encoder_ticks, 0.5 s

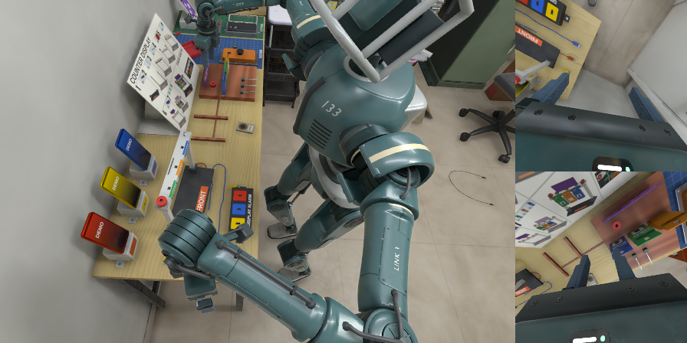R joints 99 100 -104 103 -93 84 -141, 320 -539 173, 2 0 -100, -58 -81 -2, 42. L joints 100 60 -84 102 98 -104 43, 445 306 313, -1 1 -100, 0 100 1, 110. Torso joints 465. Base. Camera 409 456 906, -18 -51 -84, -97 24 6
3173,3186,861,3222,993,3000,443,42,3187,2732,1090,3205,3162,867,2532,110,465,0,0,2048

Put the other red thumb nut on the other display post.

3137,3172,738,3089,1013,2839,271,42,3186,2733,1089,3206,3161,868,2532,110,466,0,0,2048
